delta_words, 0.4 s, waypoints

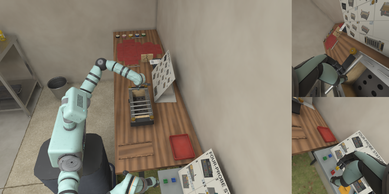R 18 976 318, 0 100 0, 91 0 41, 33, tips 13 17 105, 20 62 105, 5 62 106. L -65 1008 1079, -9 100 -2, 12 -1 -99, 6, tips 13 -30 104, 18 -47 106, 3 -48 106. Base. Camera 2026, 0 72 70, 100 0 0

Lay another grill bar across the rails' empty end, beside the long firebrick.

R near 1 ccw 1 close 1t499500499i500501500m500499499 L down 4 away 4 tipaway 0 close 6t501493497i499505497m500504499 B500500500
